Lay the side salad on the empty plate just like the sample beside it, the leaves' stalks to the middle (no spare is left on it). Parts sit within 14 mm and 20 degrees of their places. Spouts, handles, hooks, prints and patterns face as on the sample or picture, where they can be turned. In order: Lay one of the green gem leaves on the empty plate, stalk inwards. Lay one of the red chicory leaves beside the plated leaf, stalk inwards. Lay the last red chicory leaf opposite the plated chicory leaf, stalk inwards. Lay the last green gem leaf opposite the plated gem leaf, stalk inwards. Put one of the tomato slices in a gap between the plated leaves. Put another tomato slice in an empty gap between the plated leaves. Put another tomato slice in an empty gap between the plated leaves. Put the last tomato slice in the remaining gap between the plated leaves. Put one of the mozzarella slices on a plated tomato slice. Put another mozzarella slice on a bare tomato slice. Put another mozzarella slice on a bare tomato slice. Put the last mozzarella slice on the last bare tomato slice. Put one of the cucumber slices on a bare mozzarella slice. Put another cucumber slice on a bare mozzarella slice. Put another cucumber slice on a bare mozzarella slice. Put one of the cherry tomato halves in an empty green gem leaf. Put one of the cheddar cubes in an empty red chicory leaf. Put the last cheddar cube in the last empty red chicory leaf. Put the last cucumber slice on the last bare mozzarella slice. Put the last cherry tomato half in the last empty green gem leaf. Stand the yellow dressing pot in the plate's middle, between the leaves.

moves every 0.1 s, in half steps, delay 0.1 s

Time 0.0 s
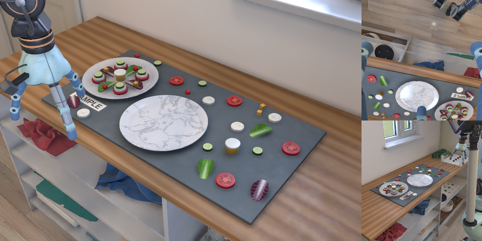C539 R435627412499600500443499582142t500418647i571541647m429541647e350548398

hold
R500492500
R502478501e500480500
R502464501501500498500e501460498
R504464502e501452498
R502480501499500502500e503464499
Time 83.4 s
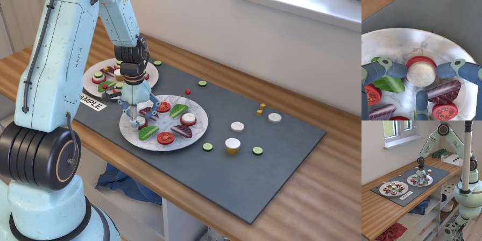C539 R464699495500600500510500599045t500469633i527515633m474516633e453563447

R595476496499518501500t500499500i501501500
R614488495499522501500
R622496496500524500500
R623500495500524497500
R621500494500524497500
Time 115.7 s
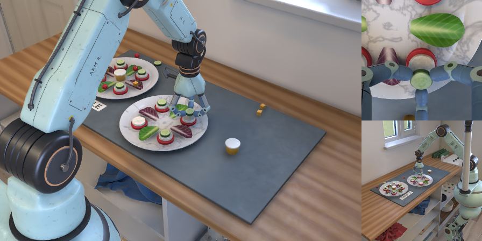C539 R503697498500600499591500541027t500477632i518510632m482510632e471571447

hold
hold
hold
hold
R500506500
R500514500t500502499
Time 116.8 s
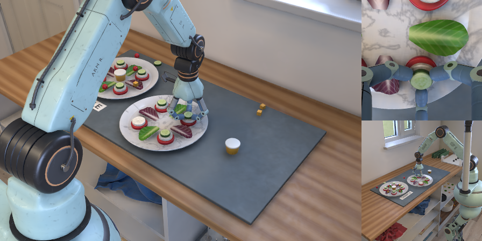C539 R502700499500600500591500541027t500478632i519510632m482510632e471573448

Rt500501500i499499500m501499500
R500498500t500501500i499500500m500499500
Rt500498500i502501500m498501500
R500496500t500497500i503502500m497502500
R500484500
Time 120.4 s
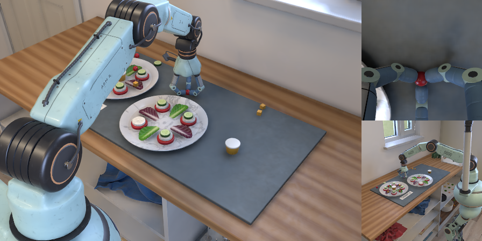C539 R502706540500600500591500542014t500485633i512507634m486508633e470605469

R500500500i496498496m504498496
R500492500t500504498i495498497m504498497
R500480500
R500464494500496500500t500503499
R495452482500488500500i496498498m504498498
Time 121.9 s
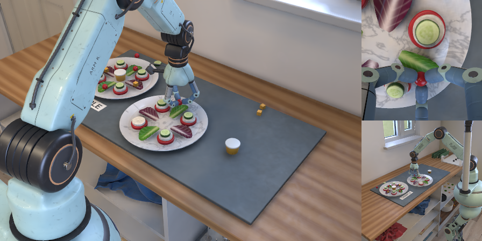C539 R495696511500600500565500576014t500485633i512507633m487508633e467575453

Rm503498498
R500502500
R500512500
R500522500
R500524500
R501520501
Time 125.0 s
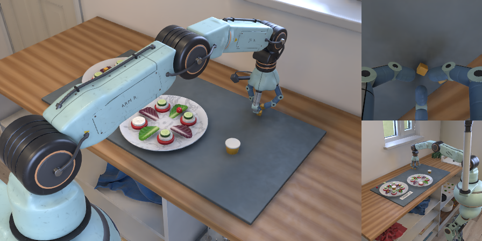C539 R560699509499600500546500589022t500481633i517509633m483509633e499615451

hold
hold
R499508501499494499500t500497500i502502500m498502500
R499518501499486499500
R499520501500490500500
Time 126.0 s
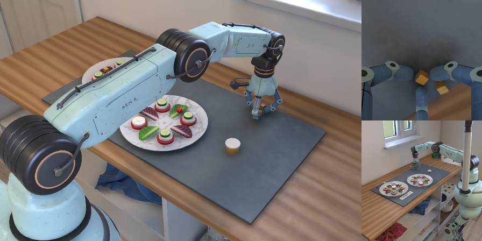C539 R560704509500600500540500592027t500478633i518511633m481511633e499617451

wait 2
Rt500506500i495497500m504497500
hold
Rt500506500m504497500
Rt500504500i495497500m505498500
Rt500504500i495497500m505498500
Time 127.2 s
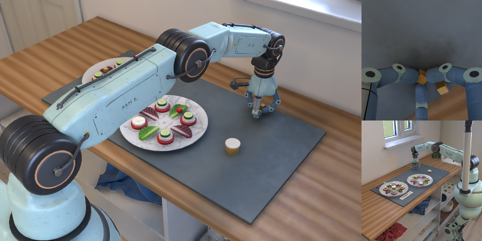C539 R560705509500600500540500592014t500486633i513508633m486508633e499617451

R499480499500502500500
R490462496500514500500i495499498m504499498
R477450492500528500500
R447452480500552500500
R417464469500572500500
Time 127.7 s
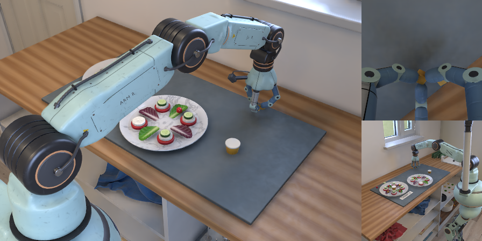C539 R557697508500600500550500587012t500486632i512507633m487507633e497608451

R400476461501582501500i496498497
R395490459501586501500
R395500459500586503500
R395502459500584503500
R395502459499586501500
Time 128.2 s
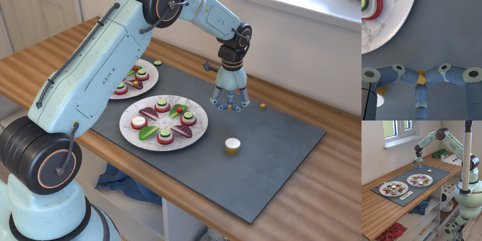C539 R531692498501600501596499528012t500486632i512507633m487507633e483579445

R395502459499586501500
R397504461500584503500
R406508463500578503500
R433518472500558503500
R460524484499540501500
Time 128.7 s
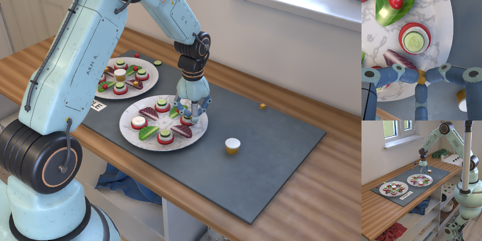C539 R506692488501600500591500458012t500486632i512507633m487507633e470564439

R483518495499520501500
hold
hold
hold
R500510500
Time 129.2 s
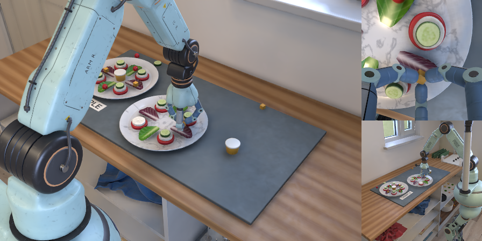C539 R498696485500600500577500437012t500486632i512507633m487507633e468564440

R500522500
R500524500
R500520500
R500516500
R500512500
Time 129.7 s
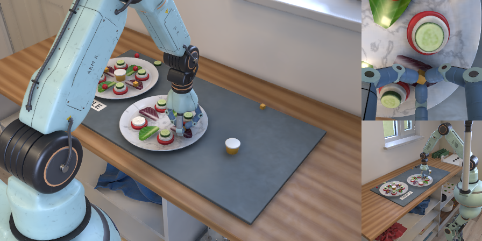C539 R498701484500600500577500437012t500486632i512507633m487507633e470567442

hold
hold
Ri496500498
R500500500t500500499i498500499m501500499
Rt500499500i501500500m499500500
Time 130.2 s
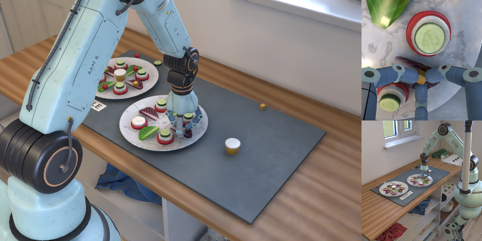C539 R498702485500600500577500437012t500486632i512507633m487507633e470567443

R500496500t500497500i503501500m497502500
R500484500t500496500i504502500m497502500
R504472501501498499500
R529466513501488499500m499501500
R556466528501478499500
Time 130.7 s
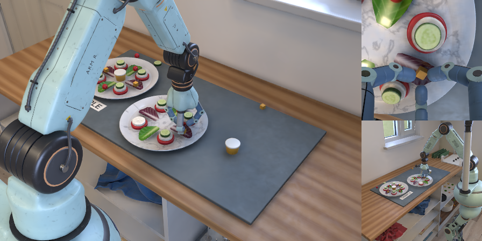C539 R499698485501600500579500438020t500482632i516508633m484509633e469565441

R583478540501466499500
R600490548501458496500
R606498551503456494500
R609498553503456494500
R608500552503456494500
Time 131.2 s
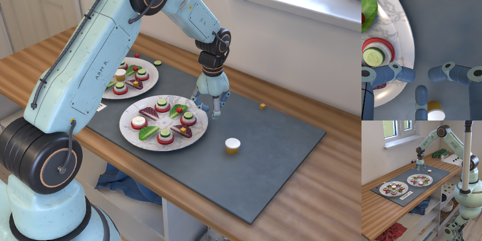C539 R521693496502600502594499465021t500482632i517509633m483509633e478573444

R606500551501456493500
R606500551501456493500
R605500552501456493500
R595506548501460493500
R583510543503466494500
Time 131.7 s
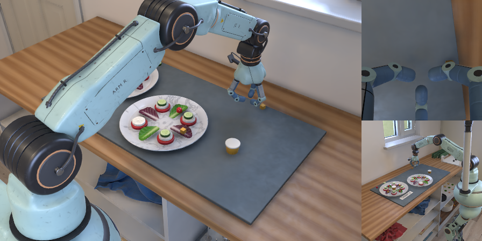C539 R553694512505600505599494511021t500482632i517509633m484509633e492596450

R560520529503474494500
R537528519503482494500
R517520511501490496500
hold
hold
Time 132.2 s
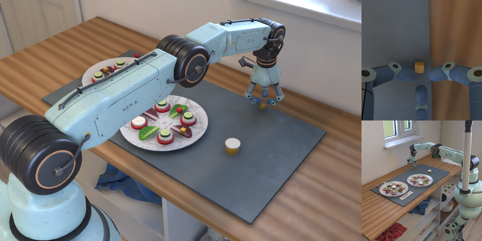C539 R565699517507599507595491529021t500482632i517509633m484509633e499622453

hold
R497510500500516503500t500496501i502502500m497502500
R496520499502528504500
R497522500500520503500i502502500m498502500
R499516501t500499500
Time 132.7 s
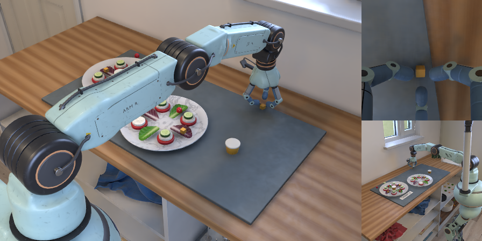C539 R564701517507600507598492517026t500478633i518510633m481510633e499623453

R500516500
R500510500
R500506500
hold
hold
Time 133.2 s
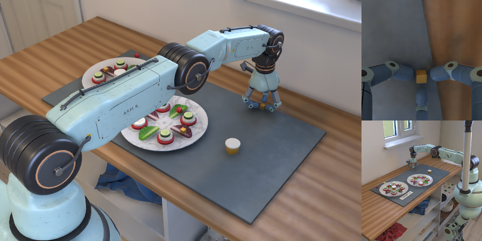C539 R564704517506600506599493516028t500478633i519511633m481511633e499627453

Rt500506500i495497500m504497500
hold
Rm504497500
Rt500504500i495497500m505498500
Rt500503500i495497500m505498500
Rt500504500m505498500
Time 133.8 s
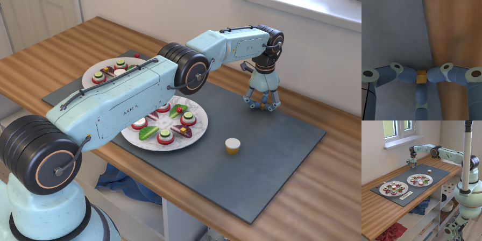C539 R564704517507600506598493516017t500484633i514508633m485508633e499627453

Rt500499500i500500499m505497500
Rt500501498i497498497m502498498
R500500500t500503497i495497496m503498496
R500494500t500503498i496497497m501499497
R499482499i497498498m501500499
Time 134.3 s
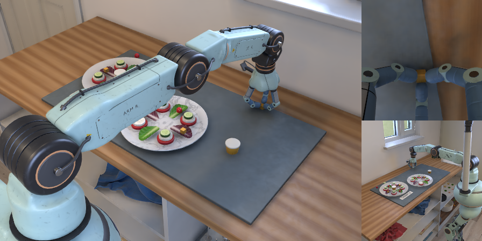C539 R564704517507600506598493516012t500484633i512507633m489506633e499627453

R493466499i497497498
R479452499
R449456499500496500500
R419462495500494500500
R396474490500494500500m502498498
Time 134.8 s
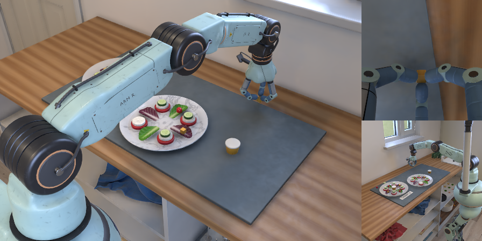C539 R558695517507600507598492517012t500485632i512507633m488507632e495610453

R385490488500492500500i496498498m503498498
R379500488499492501500
R377502488499492501500
R378502490500494503500
R378500490500494503500
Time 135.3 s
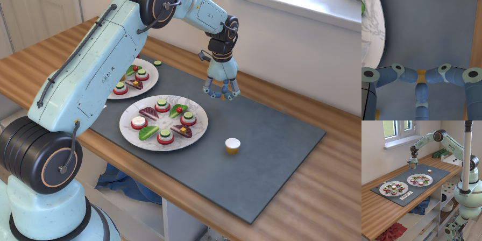C539 R527692514507599508597491524012t500485633i512507633m488507632e479582451

R378500490497492503500
R379502491499492501500
R379502491499494501500
R381500489499494501500
R388502491499492501500
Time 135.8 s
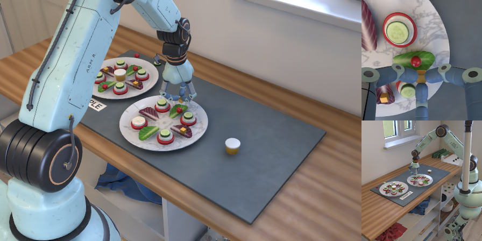C539 R493692511506600508595492530012t500485633i512507633m488507632e463569449

R398506492500492503500
R421514494
R450522497500498500500
R477518498
R493508499
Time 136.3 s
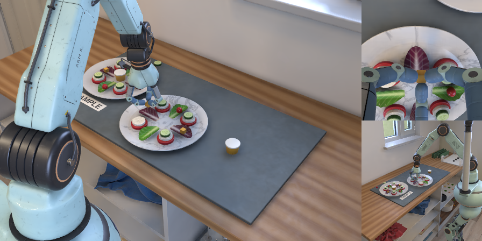C539 R469695509506600508593492535012t500485633i512507633m488507632e453565450

hold
R500500500
hold
R501510501
R501520501
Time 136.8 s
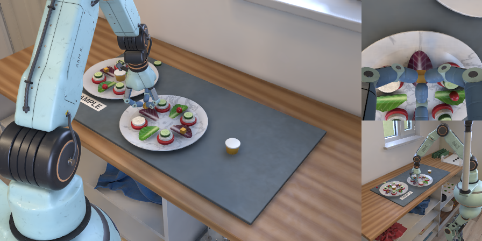C539 R468696509506600508593492535012t500485633i512507633m488507632e452566450

R500524500
R500522500
R500518500
R500512500
hold
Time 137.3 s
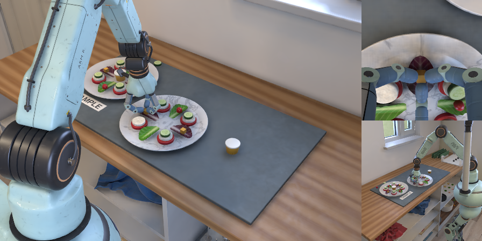C539 R468701509506600508593492535012t500485632i512507633m488507632e453569453

hold
R500502500499500501500t500501499i498498498m502499499
Rt500501500i500499500m501500500
Rt500498500i502500500m498501500
R500498500t500496500i504502500m496502500
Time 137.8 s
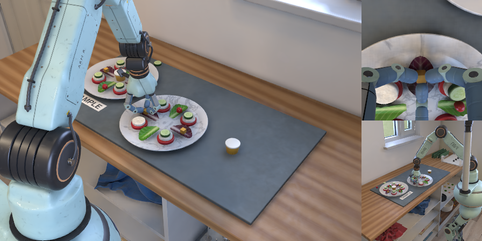C539 R468701509505600507593493535012t500485632i512507633m489507632e453569453

R501482501
R506464505t500498500i503502500
R528454523499500501500
R555454546497500503500
R579470571494500503500m499501501
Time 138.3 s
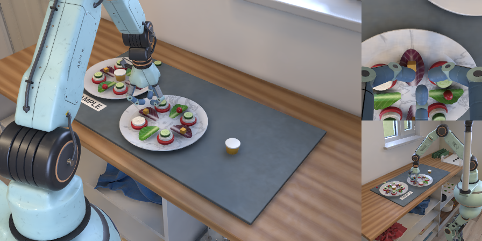C539 R472693513504600507594494535020t500482632i516509633m485509632e454567451

R590488582493500504500
R592496584493500504500
R586498575494500503500
R568500559
R547500544500500500500
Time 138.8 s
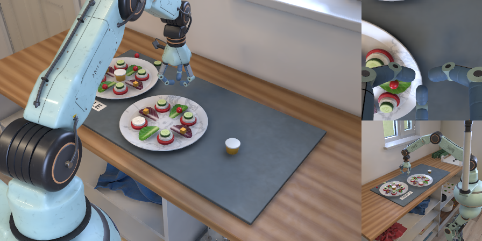C539 R494691532500600500594500535021t500482632i516509633m484510633e465585461

R525498523500500500500t500500501
hold
hold
hold
hold
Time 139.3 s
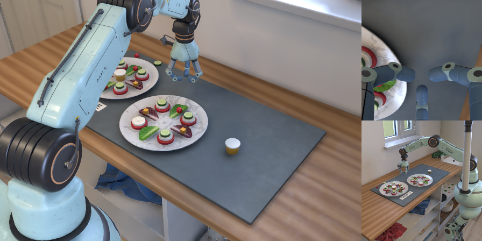C539 R500690538500600500594500535021t500481633i516509633m484510633e468593465

B500502500
B500505500
B500508500
B499511500
B499515500
